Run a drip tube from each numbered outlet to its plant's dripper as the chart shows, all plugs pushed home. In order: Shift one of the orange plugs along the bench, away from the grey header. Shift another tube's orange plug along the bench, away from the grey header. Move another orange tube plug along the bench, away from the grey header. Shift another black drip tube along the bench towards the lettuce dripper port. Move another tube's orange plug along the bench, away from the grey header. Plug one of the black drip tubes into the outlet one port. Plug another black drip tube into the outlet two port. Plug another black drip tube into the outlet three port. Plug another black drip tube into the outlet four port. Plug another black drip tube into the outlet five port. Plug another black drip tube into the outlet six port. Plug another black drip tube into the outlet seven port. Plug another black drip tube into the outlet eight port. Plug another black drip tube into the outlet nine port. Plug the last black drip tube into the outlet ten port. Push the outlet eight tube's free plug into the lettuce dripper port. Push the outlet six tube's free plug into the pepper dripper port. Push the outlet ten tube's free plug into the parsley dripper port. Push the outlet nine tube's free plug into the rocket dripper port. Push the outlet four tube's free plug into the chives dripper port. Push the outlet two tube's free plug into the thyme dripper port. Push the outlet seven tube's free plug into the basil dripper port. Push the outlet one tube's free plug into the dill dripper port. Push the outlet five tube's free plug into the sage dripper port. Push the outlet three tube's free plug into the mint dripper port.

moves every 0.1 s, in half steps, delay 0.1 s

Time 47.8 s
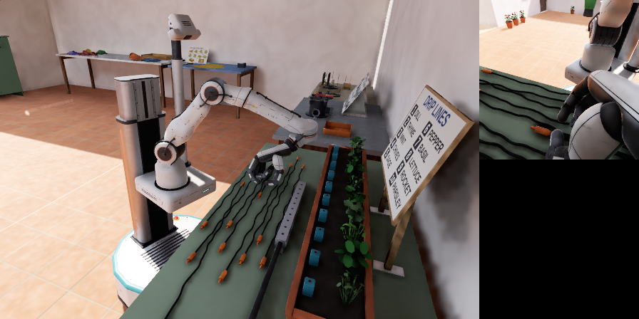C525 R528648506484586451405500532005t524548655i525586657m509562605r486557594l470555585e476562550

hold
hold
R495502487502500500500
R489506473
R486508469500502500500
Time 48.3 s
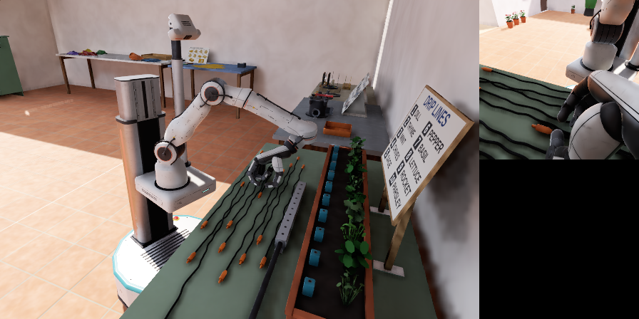C525 R527649505484586451405500532005t524548655i525586657m509562605r486557594l470555585e476562549

R488506471
R492508480
R499510487
R504506493500500500500
R507500495
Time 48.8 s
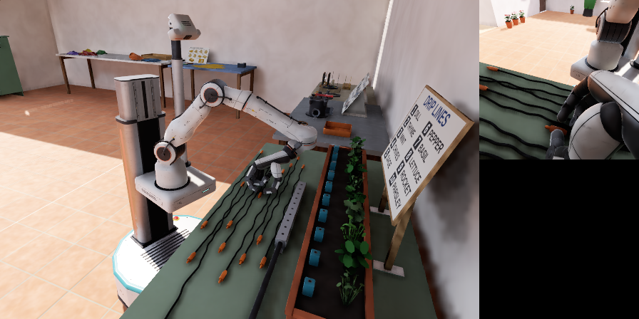C525 R526652499483586452405500532005t524548655i525586657m509562605r486557594l470555585e476563547

R507500497
R504502499
R502504498
R500508500
R496512501
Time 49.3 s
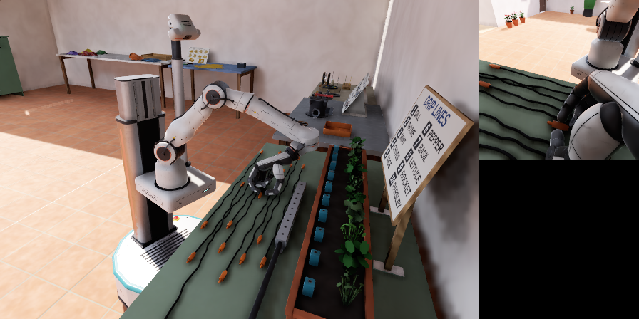C525 R528653498483586452405500533004t524548655i526585655m509562605r486557594l470555585e478565546

R494516501i499502502
R496514501i498504504
Ri498505506
Ri497506507
Ri497507508
